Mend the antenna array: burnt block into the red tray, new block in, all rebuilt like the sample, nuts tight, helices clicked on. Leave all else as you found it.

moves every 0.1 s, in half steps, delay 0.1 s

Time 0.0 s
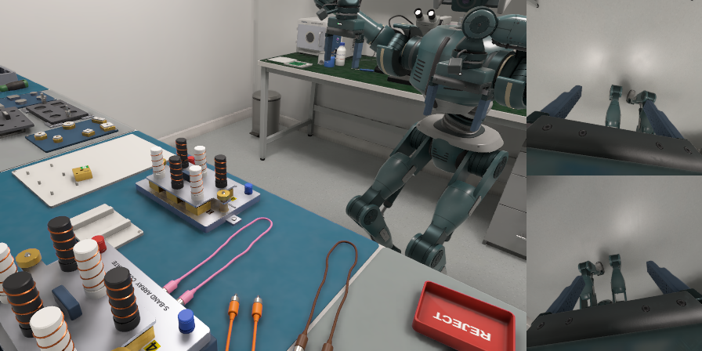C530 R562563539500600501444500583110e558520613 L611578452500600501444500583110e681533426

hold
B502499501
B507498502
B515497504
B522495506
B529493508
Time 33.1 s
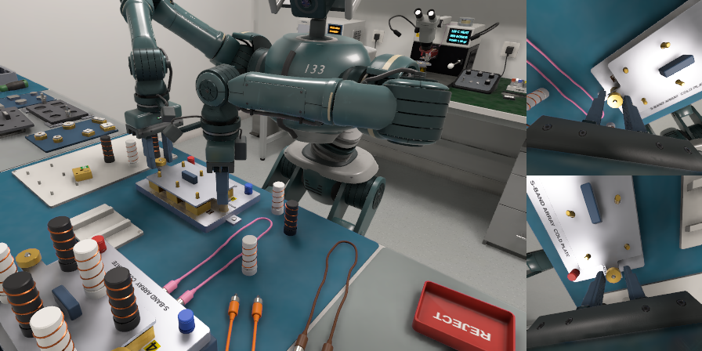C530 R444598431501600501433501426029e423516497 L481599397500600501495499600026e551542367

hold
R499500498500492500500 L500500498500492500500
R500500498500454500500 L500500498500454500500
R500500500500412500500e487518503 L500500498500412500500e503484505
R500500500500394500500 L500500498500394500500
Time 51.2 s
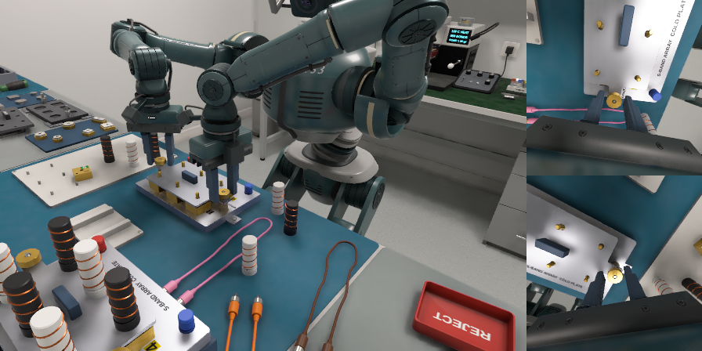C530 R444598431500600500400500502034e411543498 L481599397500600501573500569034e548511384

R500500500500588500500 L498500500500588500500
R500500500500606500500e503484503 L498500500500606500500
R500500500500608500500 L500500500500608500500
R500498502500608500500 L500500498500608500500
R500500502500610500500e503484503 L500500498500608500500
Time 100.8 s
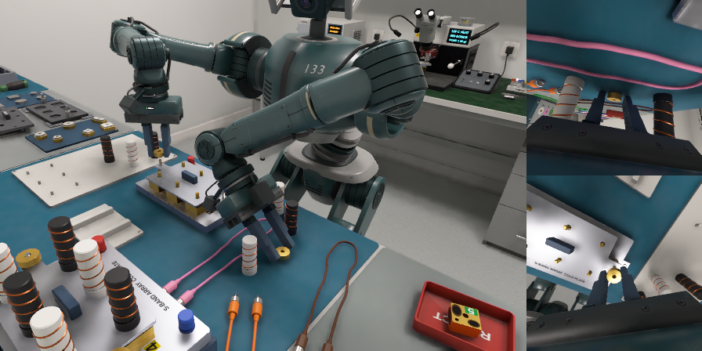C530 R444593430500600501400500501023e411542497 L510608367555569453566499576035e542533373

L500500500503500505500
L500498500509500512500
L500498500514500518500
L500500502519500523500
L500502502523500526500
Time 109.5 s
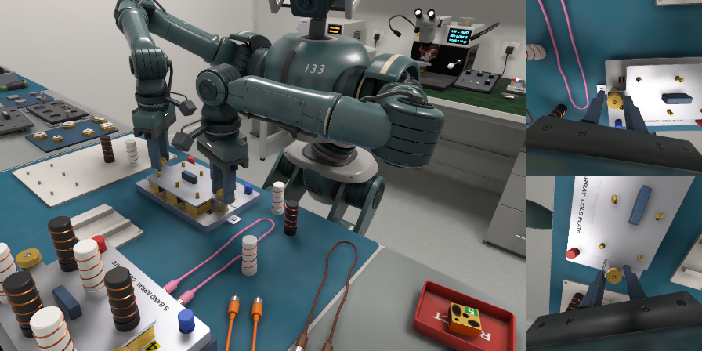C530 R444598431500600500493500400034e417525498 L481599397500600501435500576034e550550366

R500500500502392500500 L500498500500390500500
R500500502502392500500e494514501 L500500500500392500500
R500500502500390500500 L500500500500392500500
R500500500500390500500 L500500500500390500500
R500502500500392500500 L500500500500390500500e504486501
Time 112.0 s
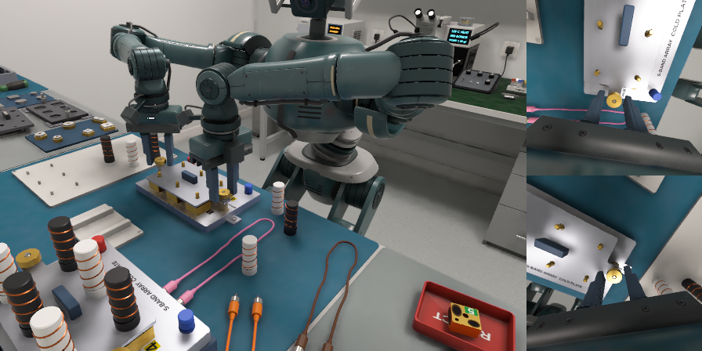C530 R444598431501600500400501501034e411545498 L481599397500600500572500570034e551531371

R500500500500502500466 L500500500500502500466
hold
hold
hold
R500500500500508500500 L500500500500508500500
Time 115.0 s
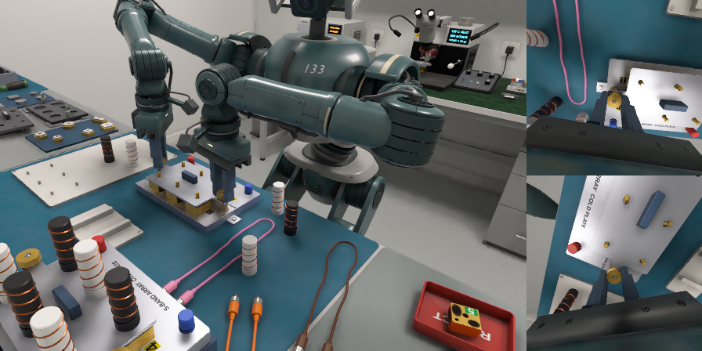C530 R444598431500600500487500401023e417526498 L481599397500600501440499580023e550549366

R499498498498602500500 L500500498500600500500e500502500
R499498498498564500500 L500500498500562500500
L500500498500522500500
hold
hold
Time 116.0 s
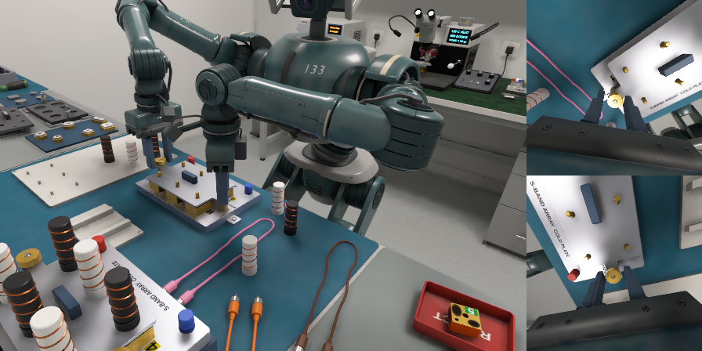C530 R444598430500600501433501426034e419522498 L481599397500600501496499600034e550551365

R502500500500452500500e495504503 L500500500500452500500
R501500502500412500500 L500500500500412500500
R501502502500394500500 L500500500500394500500
R500502502500392500500 L500500502500392500500
R500500500500392502500 L500500502500392500500
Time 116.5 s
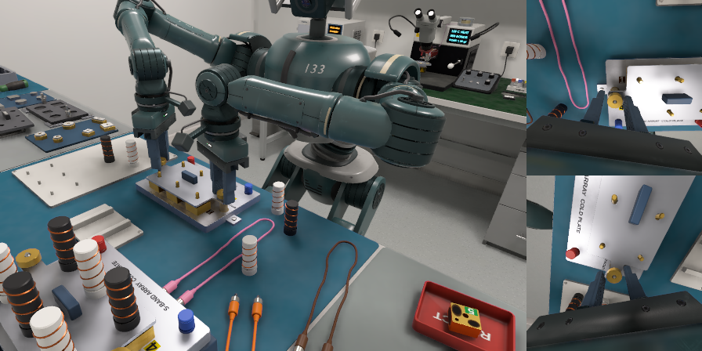C530 R444598431501600500493500400034e417526498 L481599397500600501435499576034e550549366

R500500500500392502500e494514499 L500500500500392500500
R500500502502392500500 L500500500500390500500
R500500502502390500500 L500500500500390500500e501484502
R500500500500390500500 L500500500500392500500
R500500500500392500500 L500498500500392500500
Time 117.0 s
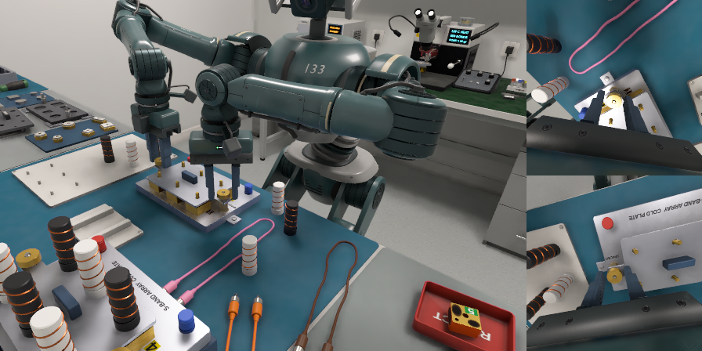C530 R444598431500600501583500444034e415531498 L481599397500600501402500482034e550547366

R498500500500392500500e493516503 L500500500500390500500
R498500500500390500500 L500500500500390500500
R500500500500392500500 L500500500500392500500
R500500500500392500500e496512501 L500500500500392500500e503482503
R500502500500390500500 L500500500500390500500
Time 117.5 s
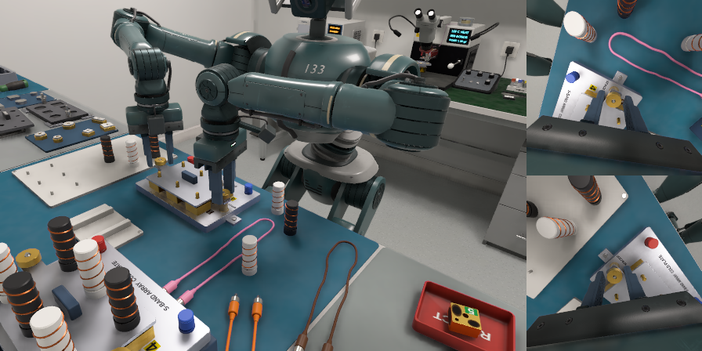C530 R443598431500600500590500543034e413536499 L481599397500600501466501406034e550544366

R500500500500390500500 L500498502500392500500
R500500500500392500500e496512499 L500500500500392500500
R500500500500392500500 L500500500500392500500
R500500500500392500500 L502500500500390500500
R500502500500392500500e499510498 L500500500500390500500
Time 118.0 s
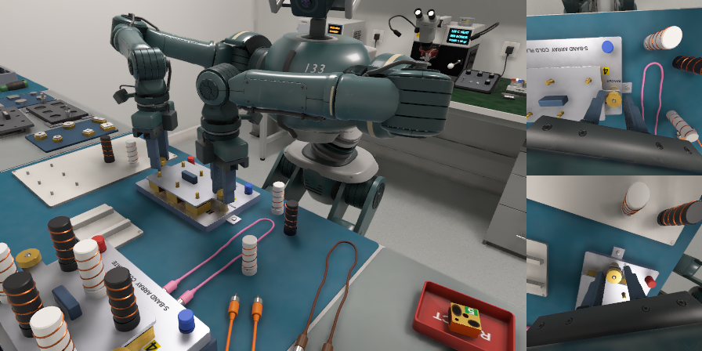C530 R443598431500600500508500600034e412540498 L481599397500600501564501423034e551540367

R500500498500390500500 L498500500500392500500
R500500498500390500500 L500500500500392498500e498478508
R500500498500392500500 L500500500500392498500
R500500500500392500500 L500500500500392500500
R500500500500390500500e499510498 L500500500500390500500
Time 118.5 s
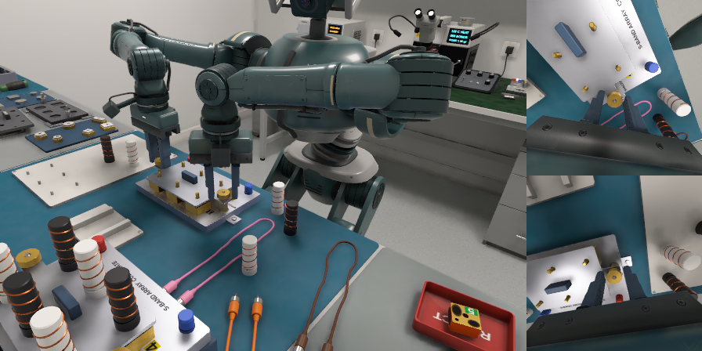C530 R443598430501600500418500557034e411543498 L481599397500600501599500516034e551535369

R500500500500398500500 L500500500500398500500
R500500500500438500500 L500500500500438500500
L500500502500478500500
R500500500
R500500500500500502500
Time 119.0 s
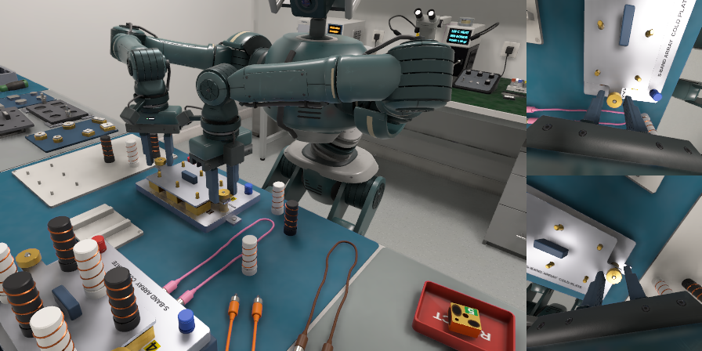C530 R443598430501600500400501501034e410545497 L481599397500600501572500570034e551531370

hold
R500500500500500500466 L500500500500502500466
hold
hold
R500500500
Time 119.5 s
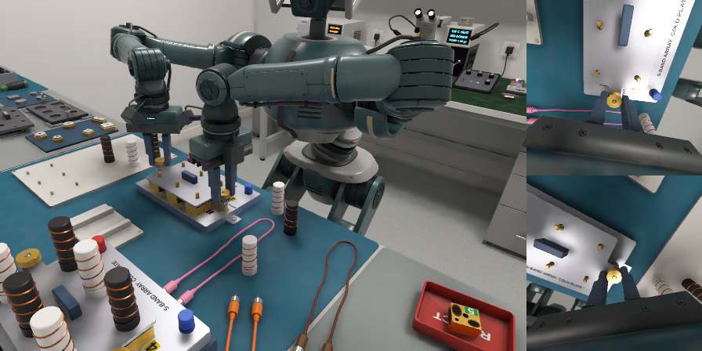C530 R443598430500600500400500501023e410545497 L481599397500600501572500569024e551531370

R500500500500508500500 L500500500500508500500
R500500500500546500500 L500500500500546500500
R498500500500588500500e501488504 L500500500500586500500
R498500500500606500500 L500500498500604500500
R498500501500608500500 L500500498500608500500
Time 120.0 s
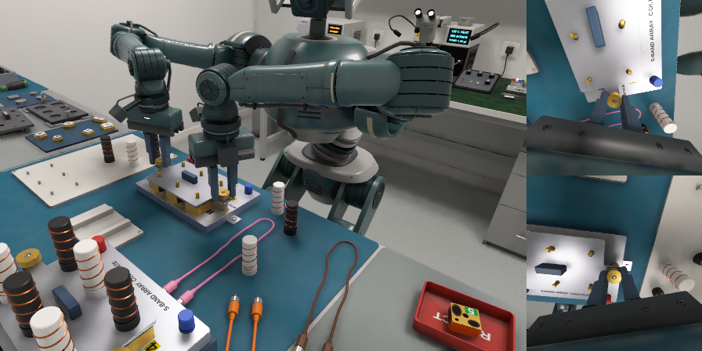C530 R443598431500600500411500545023e411544498 L481599397500600501595500531023e551533369

R498500501500608500500e503486503 L500500498500610500500e501512496
R498500501500610500500 L500500498500610500500
R498500501500610500500 L500500498500608500500
R498500501500608500500e503484503 L500500498500608500500
R500500502500608500500 L500500498500610500500
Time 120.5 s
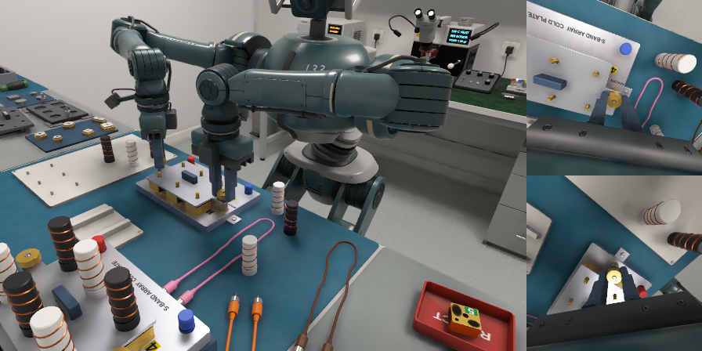C530 R443598431500600500494500600023e411541498 L481599397500600501575500433023e551538368

R500500502500610500500 L500500498500610500500
R500500502500610500500 L500500498500608500500
R500500502500610500500e505480503 L499500498500608500500
R500500502500608500500 L499500498500608500500
R500500502500608500500 L499500498500608500500e500506498
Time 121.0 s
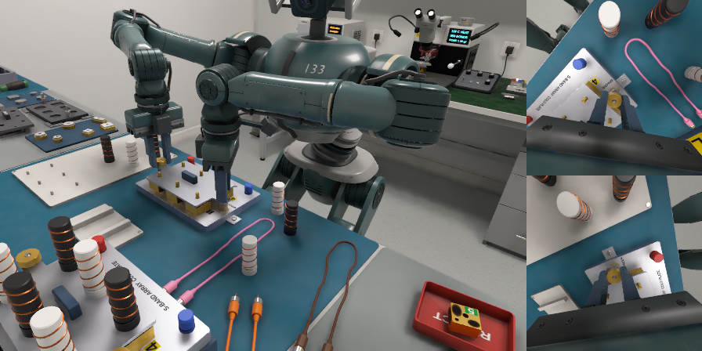C530 R444598431500600500583499556023e413537498 L481599397500600501480501402023e550543367

R500500502500610500500 L499500498500610500500
R500500500500610500500 L500500498500610500500
R500500500500608500500e506482501 L500500498500608500500
R500500500500608500500 L499500498500608500500
R500500500500610500500 L499500498500610500500
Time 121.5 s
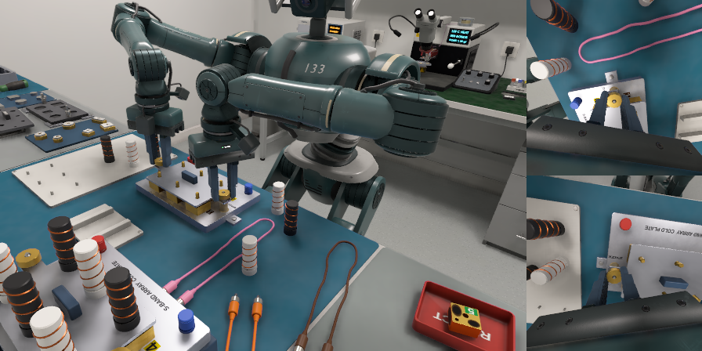C530 R444598431500600501590500456023e414533498 L481599397500600501405500468023e550546366

R500500500500610500500e510478500 L500500498500610500500
R500498500498608500500 L500500498500608500500
R498498500498608500500 L500500498500608500500e500502500
R498498500500610500500 L500500498500610500500
R498498500500610500500 L500500498500610500500
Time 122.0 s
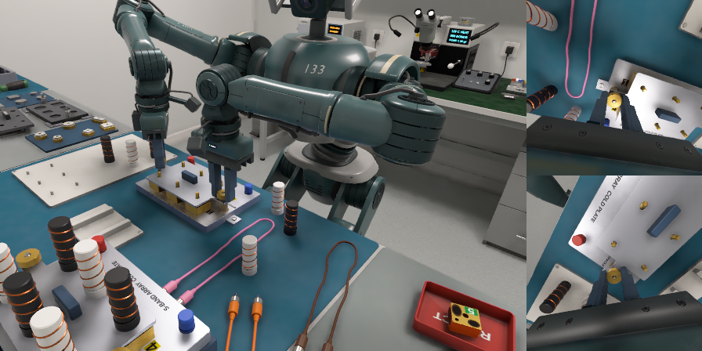C530 R444599431501600500508500400023e416527498 L481599397500600501425499566023e550549366

R498498500500610500500 L500500498500608500500
R498498500500602500500e513476499 L500500498500600500500
R498498500500562500500 L500500498500562500500
R498498500500520500500 L500500498500522500500
hold
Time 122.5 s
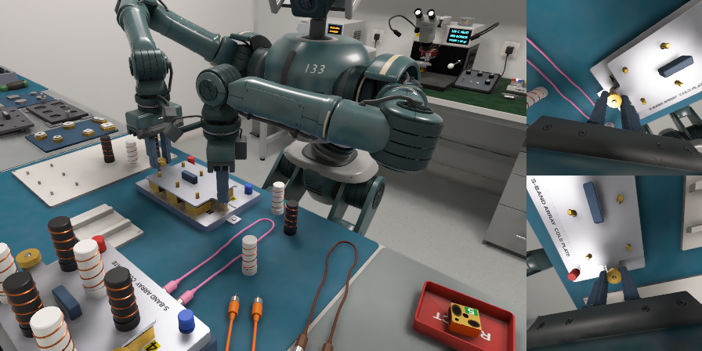C530 R444599431501600501434501425023e419522498 L481599397500600501495499600023e550551365

hold
R498498500500500500511 L500500498500500500511
hold
L500500498500498500500
hold
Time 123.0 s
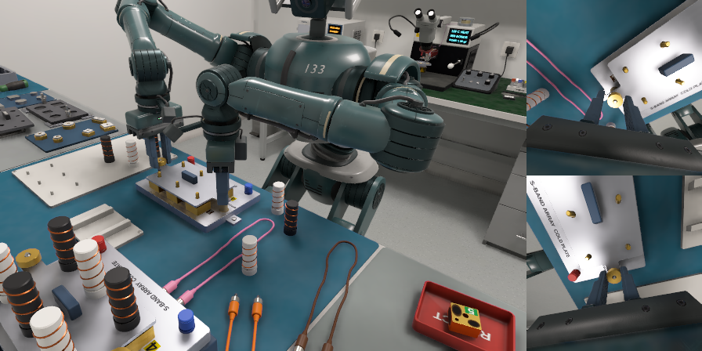C530 R444599431501600501433501426023e419522498 L481599397500600501496499600034e550551365

hold
hold
R500500500500490500500 L500500502500492500500
R500500500500452500500 L500500502500454500500
R502500500500412500500 L500500500500414500500
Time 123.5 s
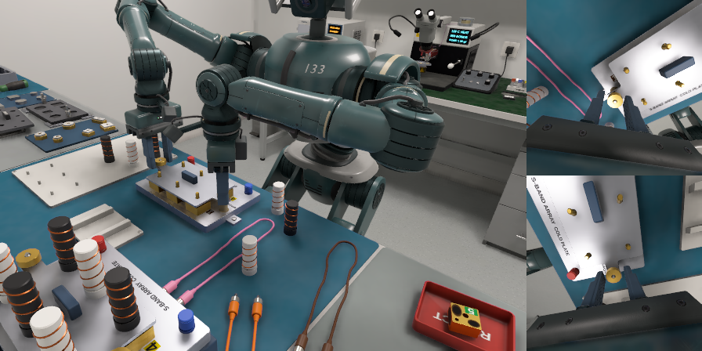C530 R443598431500600501439501421034e419523498 L481599397500600501488499599034e550551365

R502502500500396500500 L500500500500396500500
R500502500500392500500e491518502 L500500500500390500500e500486500
R500500502500390500500 L500500500500390500500
R500500502500392500500 L500500500500392500500
R500500500500392500500 L500500500500392500500
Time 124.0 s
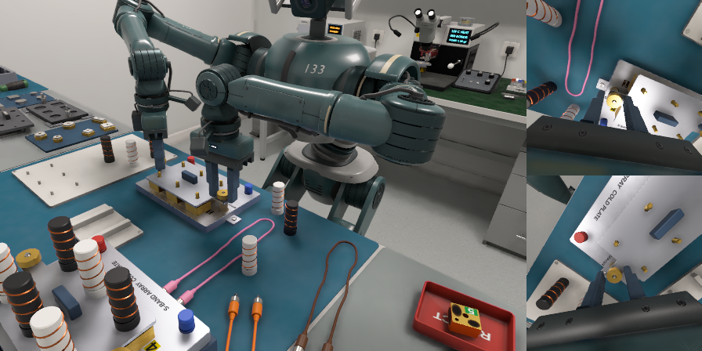C530 R444598431501600500534500406034e416528498 L481599397500600501410500543034e550549366

R500500500500392500500 L500500500500392500500e504486501
R500500500500392502500 L500500500500390500500
R500500500500390502500e496510501 L500500500500390500500
R500500502500390500500 L500500500500392500500
R500500500500392500500 L500500500500392502500
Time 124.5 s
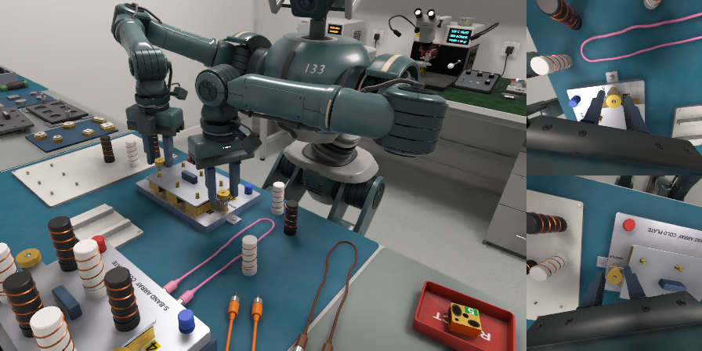C530 R444598431500600500598500482034e414533498 L481599397501600501417501444034e550546366

R500502500500392500500 L500500500500390502500
R498500500500392500500e496512499 L500500500500390500500e503482503
R498500500500392500500 L500500500500392500500
R500500500500390500500 L500498502500392500500
R500500500500390500500 L502500500500392500500
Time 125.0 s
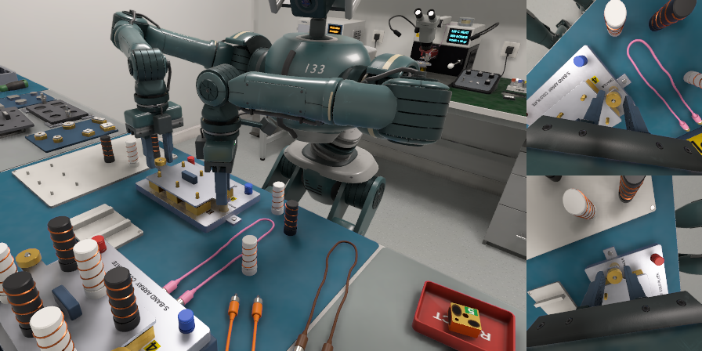C530 R443598431500600500565500576034e412537499 L481599397500600501507501400034e551542367

R500500500500392500500e499508498 L500500500500392500500
R500500500500392500500 L500500500500390500500
R500500498500390500500 L500500500500390500500e501480506
R500502498500390500500 L500500500500392500500
R500500498500392502500 L500500502500392500500
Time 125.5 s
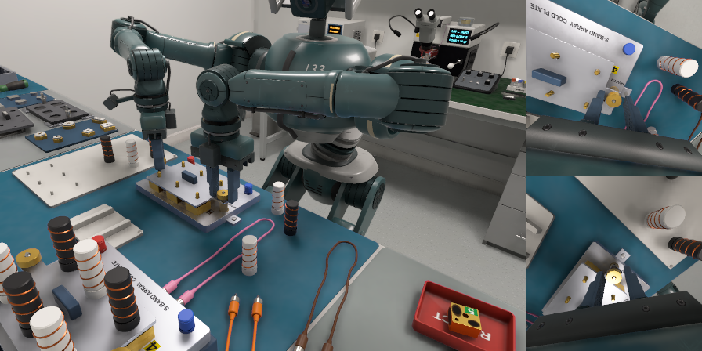C530 R443598431501600500467500594034e411541498 L481599397500600500590500456034e551538368

R500500500500392502500e499506498 L500500500500392500500
R502500500500392500500 L500500500500392500500
R502500500500392500500 L500500500500390500500
R500500500500398500500 L500500500500398500500
R500500500500436500500 L500500500500438500500
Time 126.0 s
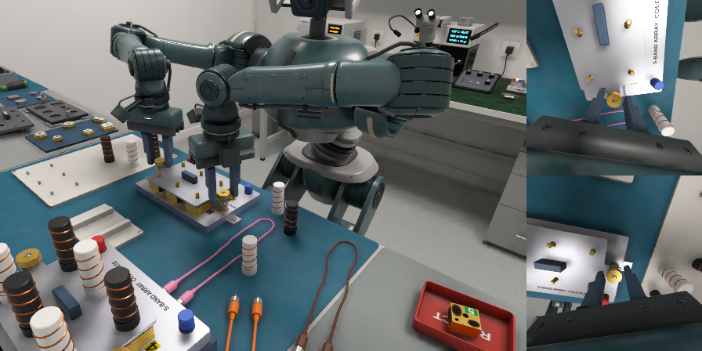C530 R444598431501600500402501520034e411545498 L481599397500600501584500555034e551534369

L500500500500480500500e501490504
hold
R500500500 L500500500500500500500
hold
R500500500500500500466 L500500500500500500466
Re502492499
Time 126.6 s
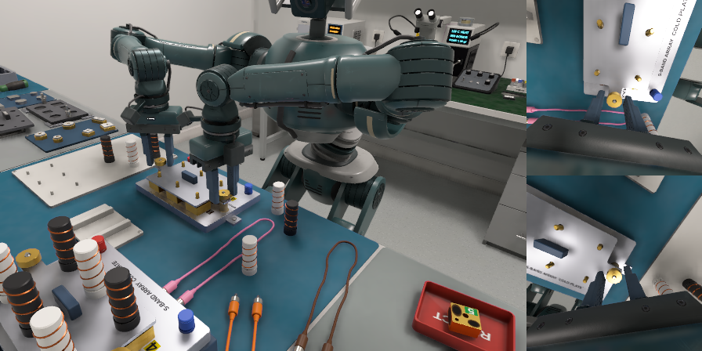C530 R443598430501600500400501502034e410546498 L481599397500600500572500569034e551531370

hold
hold
R500500500500508500500 L500498500500508500500
R500500500500546500500 L500500500500546500500
R498500500500586500500 L500500500500588500500
